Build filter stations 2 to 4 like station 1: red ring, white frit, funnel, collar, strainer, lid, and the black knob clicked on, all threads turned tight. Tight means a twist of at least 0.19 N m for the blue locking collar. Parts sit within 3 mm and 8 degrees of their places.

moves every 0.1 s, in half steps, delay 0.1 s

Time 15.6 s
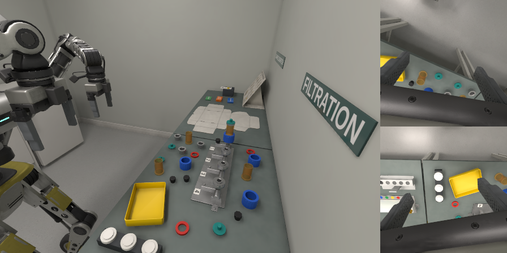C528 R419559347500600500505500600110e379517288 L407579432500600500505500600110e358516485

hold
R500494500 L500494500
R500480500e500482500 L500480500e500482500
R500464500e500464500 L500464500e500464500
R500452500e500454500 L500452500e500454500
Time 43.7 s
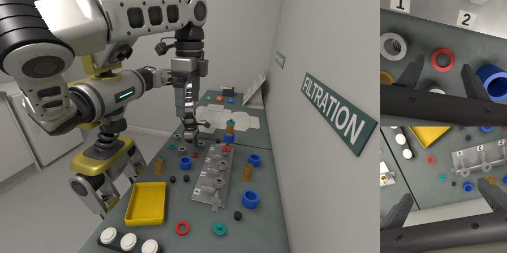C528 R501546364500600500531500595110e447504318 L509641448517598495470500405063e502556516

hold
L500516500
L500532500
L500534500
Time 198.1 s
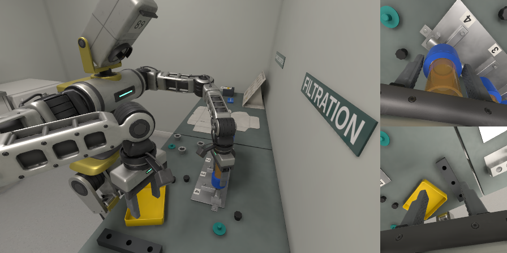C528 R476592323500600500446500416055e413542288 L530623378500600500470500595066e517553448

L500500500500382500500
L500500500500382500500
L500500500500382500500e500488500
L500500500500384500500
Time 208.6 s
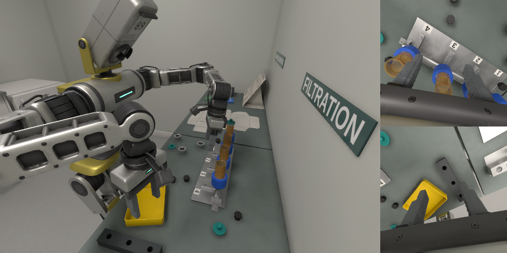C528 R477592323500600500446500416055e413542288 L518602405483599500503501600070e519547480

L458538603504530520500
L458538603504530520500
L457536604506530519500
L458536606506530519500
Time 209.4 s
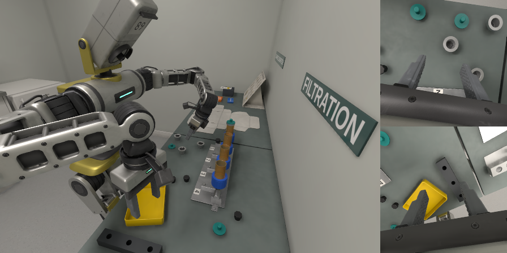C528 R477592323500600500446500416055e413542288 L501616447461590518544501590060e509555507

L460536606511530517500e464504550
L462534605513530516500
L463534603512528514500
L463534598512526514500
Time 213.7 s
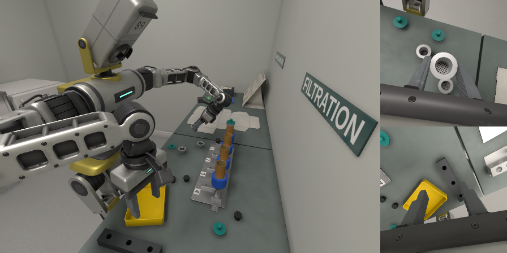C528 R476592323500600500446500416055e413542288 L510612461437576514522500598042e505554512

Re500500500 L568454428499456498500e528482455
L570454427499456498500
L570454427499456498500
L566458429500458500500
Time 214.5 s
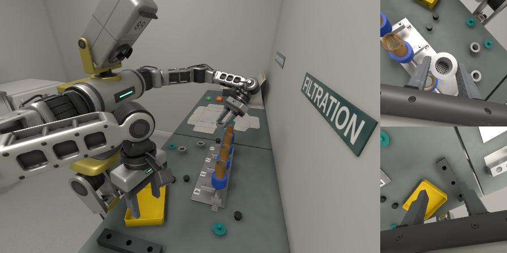C528 R477592323500600500446500416055e413542288 L538594432440576475462500592042e516549492

L512518489499492498500
L504514498
hold
L500500500500500500500
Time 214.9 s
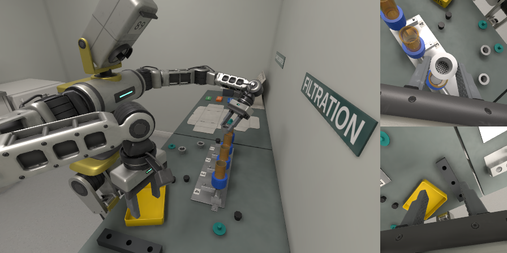C528 R477592323500600500446500416055e413542288 L542596429443577470454501589042e517551490

hold
L503500501
L509502504
L517504506
L518506508
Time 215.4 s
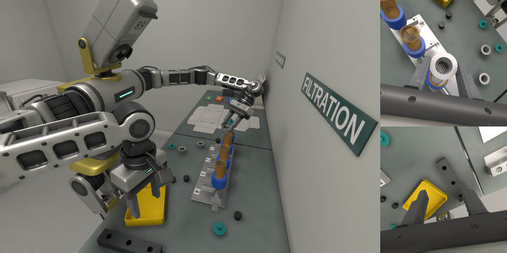C528 R477592323500600500446500416055e413542288 L543597429443577470454501589042e517551488

L515510506
L509510504
L504512503
L501518502
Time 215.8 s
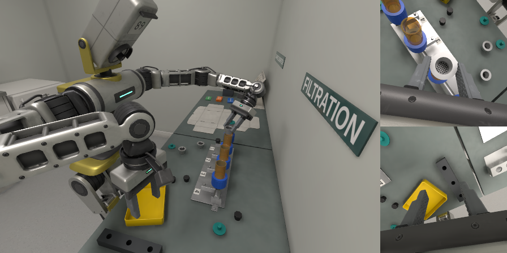C528 R477592323500600500446500416055e413542288 L546598430443576470454501589042e517552487

L500526500
L502530499
L502538499e502510495
L500544500e503510496
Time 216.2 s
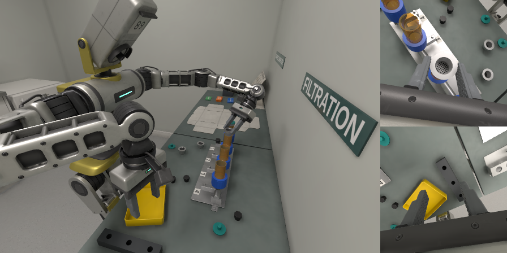C528 R476592323500600500446500416055e413542288 L546601430443576470455501589043e518554486

L500540500
L501532502
L501522502
L501508502
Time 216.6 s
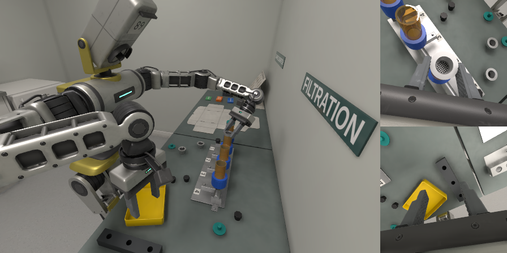C528 R476592323500600500446500416055e413542288 L546606430442576469454501589042e518555485

L501498502
L500496500
L500496500
hold
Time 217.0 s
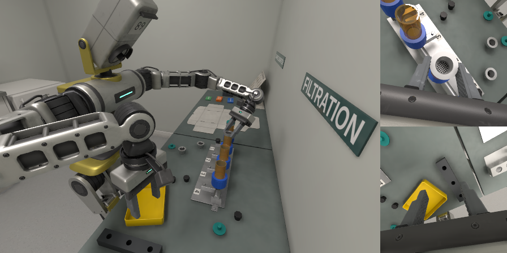C528 R477592323500600500446500416055e413542288 L546606430443576470454501589042e518555486

hold
L500496500500500500516
hold
L500498500
hold
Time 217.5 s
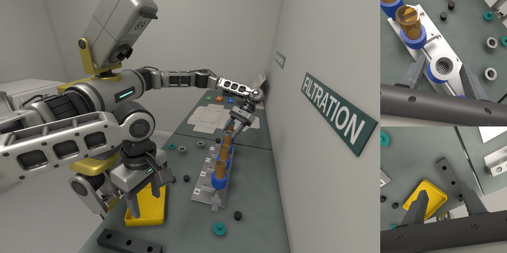C528 R477592323500600500446500416055e413542288 L546605430443577470454501589058e517554486

hold
hold
L498480501502498499500
L497458504504492498500
L492450514507476492500
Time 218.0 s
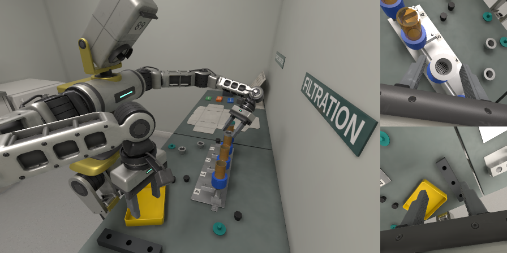C528 R477592323500600500446500416055e413542288 L546603430444577470453500588058e517554486

L484460525509460484500
L475478537515444478500
L470498544522432479500
L468510550528428480500
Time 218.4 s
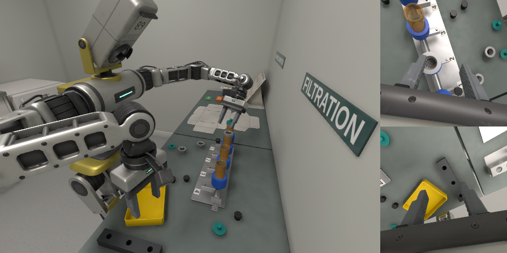C528 R477592323500600500446500416055e413542288 L542596436465586463427500569058e511547503

L466516551530426484500
L465516553532426487500e448488558
L462516555534426491503e459490541
L460516556535426497500e470494528
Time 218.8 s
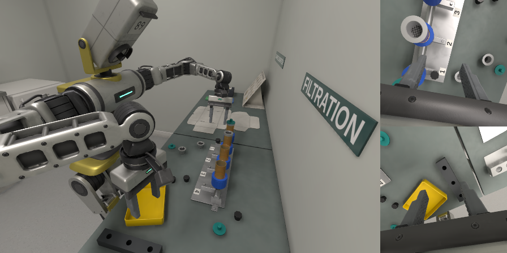C528 R477592323500600500446500416055e413542288 L535599447494596473402500521059e498545520

L458518557535426501500e480498518
L458518557535428506500e490496508
L457524555535430510500
L459544550530436513500
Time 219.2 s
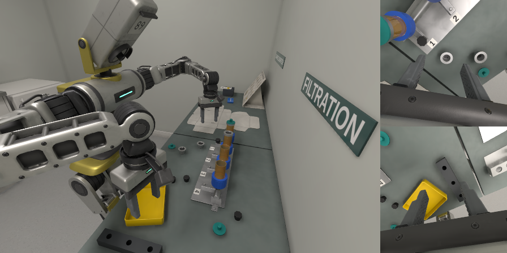C528 R476592323500600500446500416055e413542288 L525604461500600500407500463061e493544525

L464568543523444513500
L472588532516458509500
L481598520511472508500
L490596510506484506500
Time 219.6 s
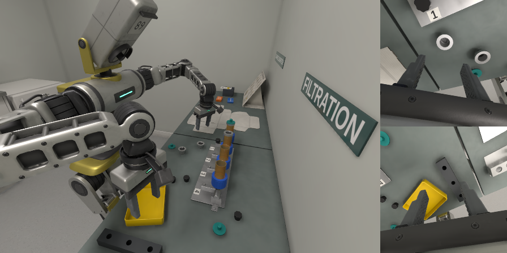C528 R476592323500600500446500416055e413542288 L518621468490599512424500435061e494548524

L494586506e517516481
L496564502500498500500e516512484
L500540500
L502518499
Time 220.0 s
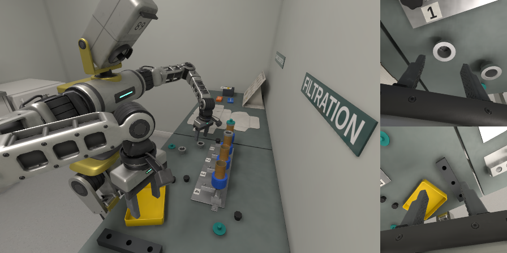C528 R476592323500600500446500416055e413542288 L518635468488598513426500433061e497551522

L500506500500500500500
hold
hold
L500522500
L501542502
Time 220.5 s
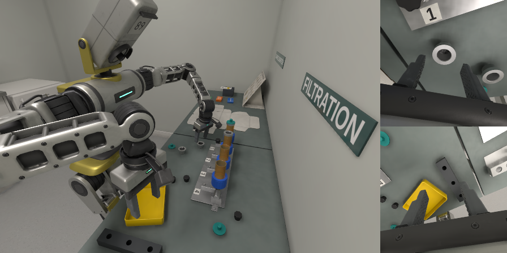C528 R477592323500600500446500416055e413542288 L518636468488599513426500433061e498552521

L501544502
L500532500
L500518500
L500508500
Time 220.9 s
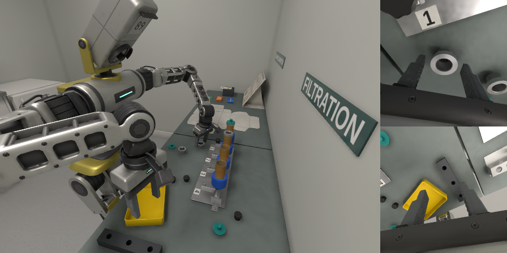C528 R477592323500600500446500416055e413542288 L518644468488598513426500433061e499554519

hold
hold
L500500500500500500475
hold
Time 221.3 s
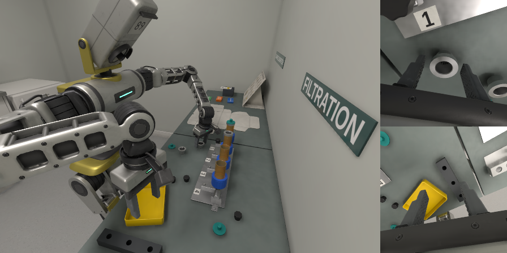C528 R477592323500600500446500416055e413542288 L518645468488598513426500433060e499555519

hold
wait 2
L499500498500500500493
hold
L500500500
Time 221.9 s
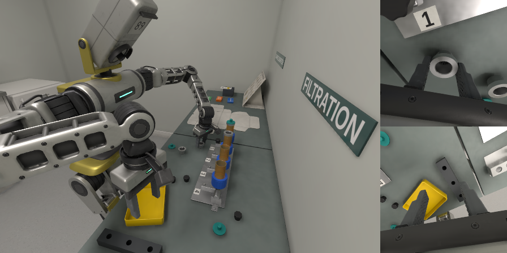C528 R477592323500600500446500416055e413542288 L518645468488598513426500433043e500555519

hold
L500496500
L500476500
L501450497
L503420494
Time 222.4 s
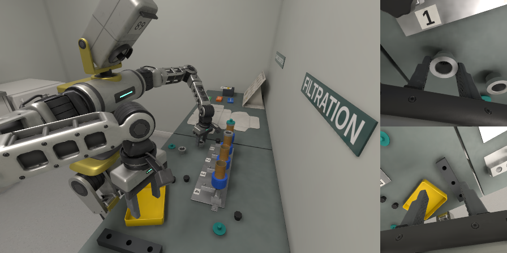C528 R477592323500600500446500416055e413542288 L518642468488599513426500433043e499554519

L504398486500498500500
L509388470500496500500e501462497
L513390454501494502500e520456475
L521402431501492502500
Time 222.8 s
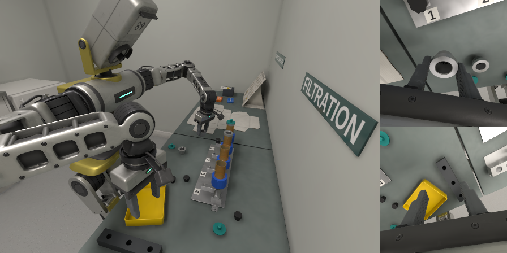C528 R476592323500600500446500416055e413542288 L519621464489599512427500431043e497548522

L527418412501490502500
L532438396500488500500
L536452387500486500500
L536462382500486500500
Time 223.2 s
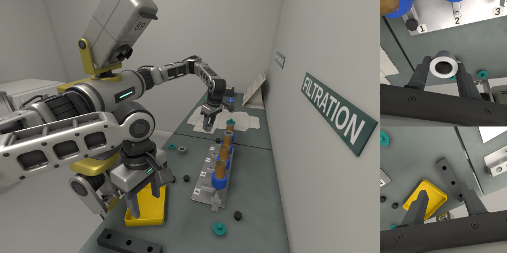C528 R477592323500600500446500416055e413542288 L525604445487598512433500426043e507540508

L536464379499486498500
L536464382499486498500
L534468388499486498500e519480389
L530482401499488498500
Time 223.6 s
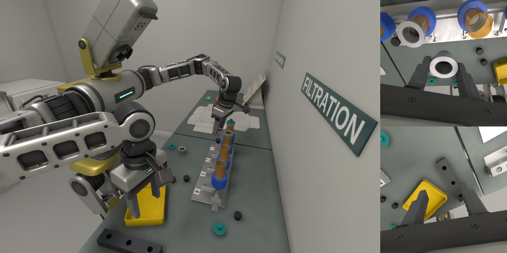C528 R477592323500600500446500416055e413542288 L533596420486598511441500419043e516536484

L525494420499492498500
L517510452
L508520477500498500500
L503518494
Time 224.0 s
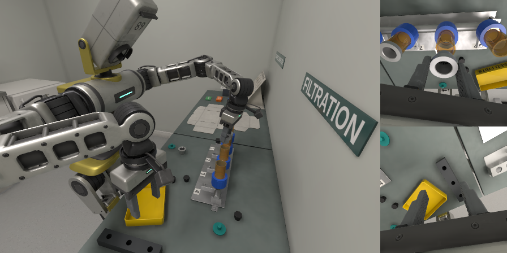C528 R477592323500600500446500416055e413542288 L538596405485598510445500416043e518535467

hold
hold
hold
L501506502
L501510502
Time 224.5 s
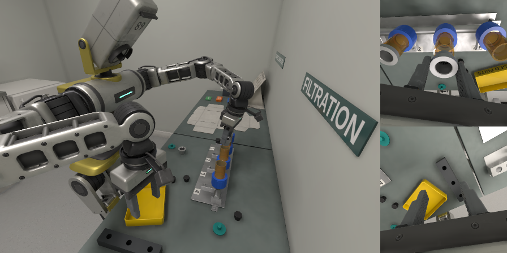C528 R477592323500600500446500416055e413542288 L538598405485598510446500416043e518537466

L501514502
L501514502
L500520500
L500526500
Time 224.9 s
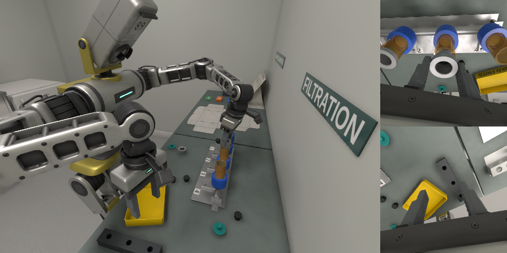C528 R477592323500600500446500416055e413542288 L538601405485598510446500416043e519538466

L500530500
L500538500
L500544500
L500540500
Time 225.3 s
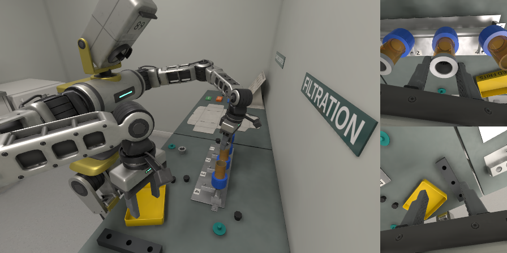C528 R476592323500600500446500416055e413542288 L538605405485598510446500416043e519540466

L498528501
L499522503500500500500
L499510503
L498500501
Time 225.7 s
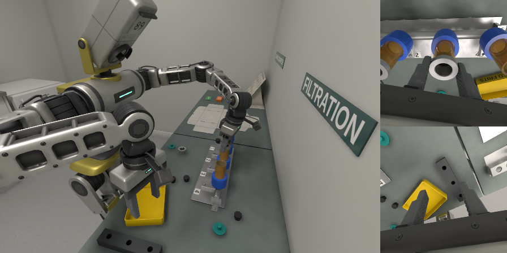C528 R476592323500600500446500416055e413542288 L538607405486599509446500416043e519541466

L498498501
L498496501501500502504
hold
L500498500500500500500
hold
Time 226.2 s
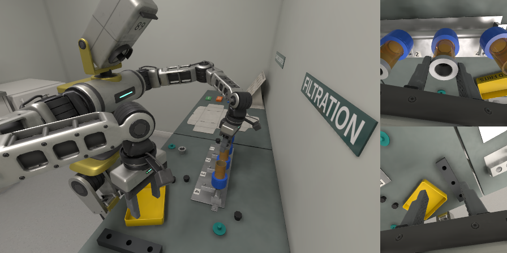C528 R477592323500600500446500416055e413542288 L538607405486598510446500416043e519541466

hold
L500498500500500500515
hold
hold
hold
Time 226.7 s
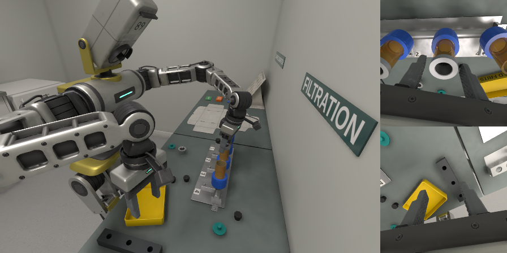C528 R477592323500600500446500416055e413542288 L538607405486598510446500416058e519541466

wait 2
L498478501
L496456505
L486444517500498500500
L473452531500494500500
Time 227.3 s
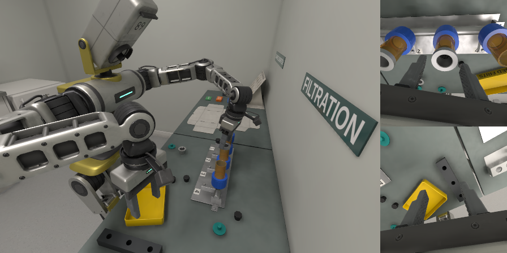C528 R477592323500600500446500416055e413542288 L537601406486599510446500416058e519539467

L455480550500492500500
L438514566500490500500
L429542578500488500500
L425558580499488503503e483514589
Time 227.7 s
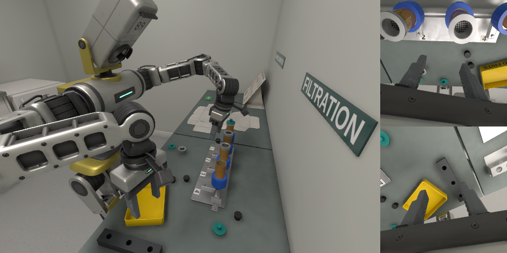C528 R477592323500600500446500416055e413542288 L527599417486599508452500412058e517536479

L425564580499488503500
L425566580501488502500
L425566580501488502500
L427566579500488500500
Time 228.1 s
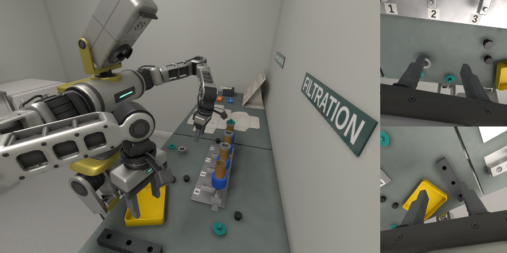C528 R477592323500600500446500416055e413542288 L511613434484599507460500408061e512540498

L428566576500488500500
L432566572500490500500
L445564558501492502500
L460558543501494502500e477526529
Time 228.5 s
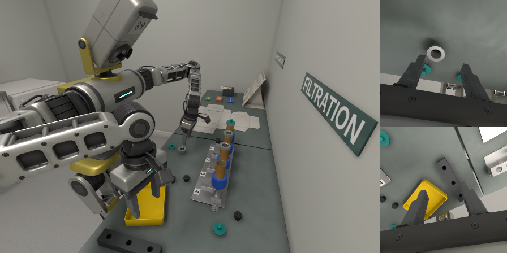C528 R476592323500600500446500416055e413542288 L496627449484599505468499405061e504548513

L478548526e491516512
L491534512500498500500
L499518503
L500506500
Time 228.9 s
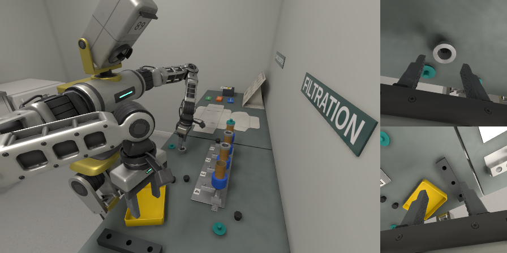C528 R477592323500600500446500416055e413542288 L491636454483598505470499405061e501552517

hold
hold
L500522500
L500542500
L500544500e504532491
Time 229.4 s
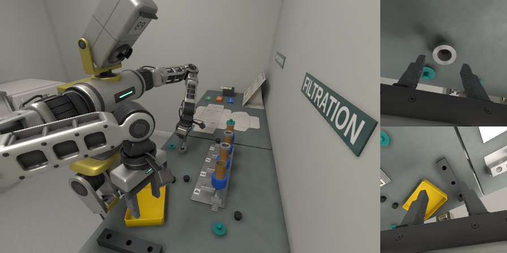C528 R476592323500600500446500416055e413542288 L491638454483598505470500405061e502553517

L502534499
L500520500
L500508500
hold
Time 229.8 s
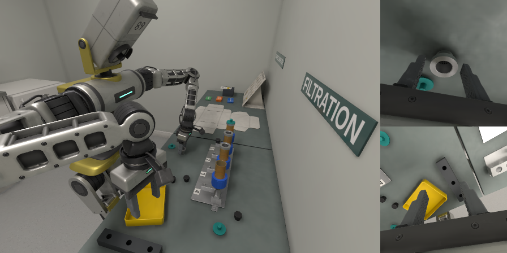C528 R477592323500600500446500416055e413542288 L491645454483598505470500405061e503558515

hold
L500500500502500499475
hold
hold
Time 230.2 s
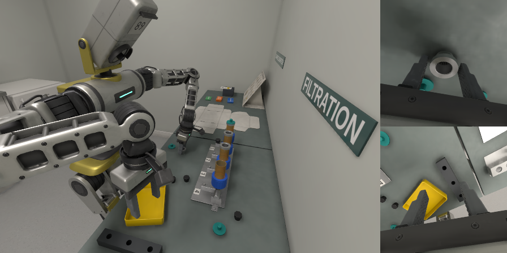C528 R477592323500600500446500416055e413542288 L491645454484598505470500405042e503558515

hold
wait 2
L502478499
L503452496
L509424484498502501500
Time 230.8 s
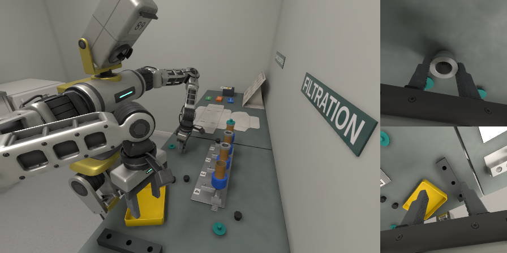C528 R477592323500600500446500416055e413542288 L492642454484599505470500405042e503557515

L516410466500504500500
L528410443500506500500
L538420424500508500500e545460432
L546432409501508502500e551460415
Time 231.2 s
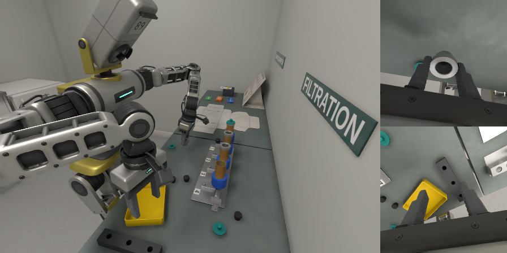C528 R476592323500600500446500416055e413542288 L497622443484599506466500406042e507548509

L548444400500510500500e547464403
L549450395500510500500e541474400
L551452394500510500500e532480400
L551452394497510499500e523484401
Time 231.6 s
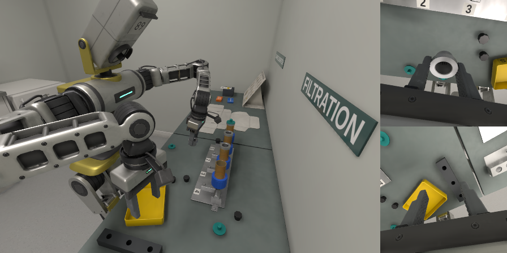C528 R477592323500600500446500416055e413542288 L507612424484598507460500408042e515543493

L551454394497510499500e515482398
L552452396499510498500
L552454396500510500500
L550458397500510500500
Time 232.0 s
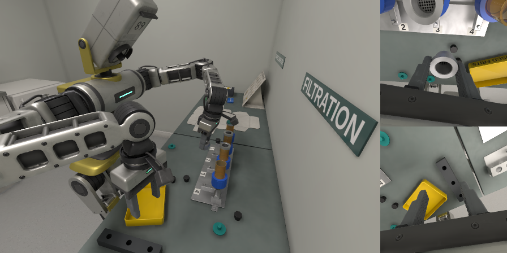C528 R477592323500600500446500416055e413542288 L518602402485598508453500412042e519539471

L549464402499510498500
L541476418499508498500
L535490435499506498500
L523508460
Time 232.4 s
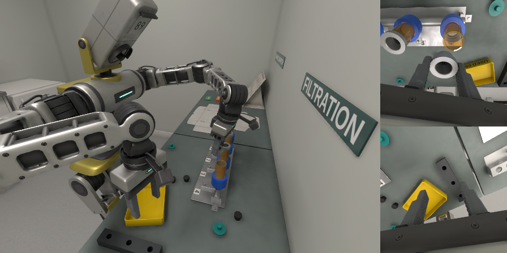C528 R476592323500600500446500416055e413542288 L528595381485598509447500415042e515539445

L513518482499502498500
L507516496
hold
hold
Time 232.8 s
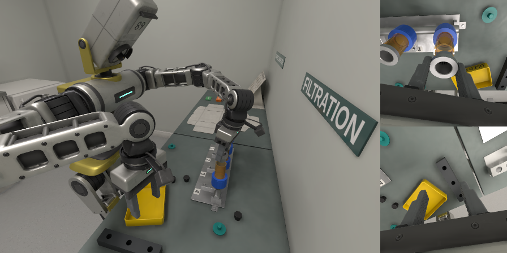C528 R477592323500600500446500416055e413542288 L530598379485599509446500416042e514541442

L500500500
hold
L501506502
L501510502
L501514502
L500514500
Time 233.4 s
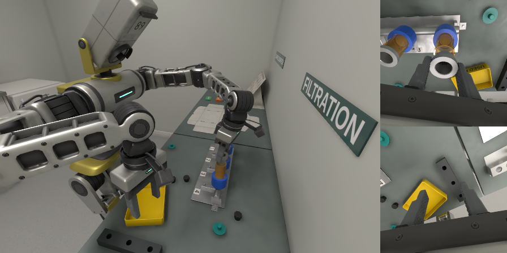C528 R477592323500600500446500416055e413542288 L530599379485599509446500416042e514541442

L500520500
L500526500
L500530500
L500538500
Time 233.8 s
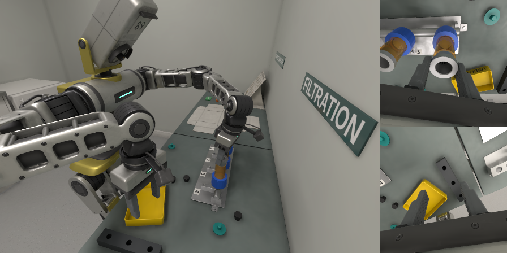C528 R476592323500600500446500416055e413542288 L530602379486599509446500416042e515543442

L500542500
L500538500
L500528500
hold
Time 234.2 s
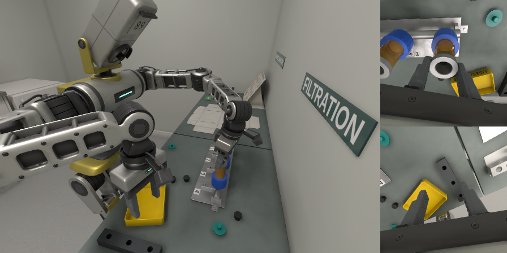C528 R476592323500600500446500416055e413542288 L530606379486599509446500416042e515545442

L500516500
L500508500
L500504500
hold
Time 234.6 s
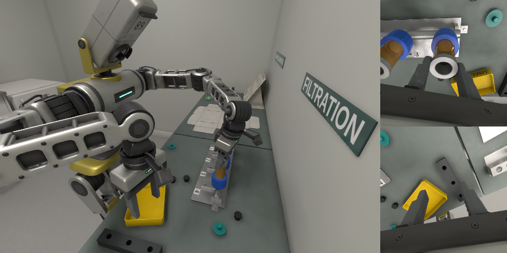C528 R476592323500600500446500416055e413542288 L530606379486599509446500416042e515545442

hold
L500500500
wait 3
L500500500500500500516
hold
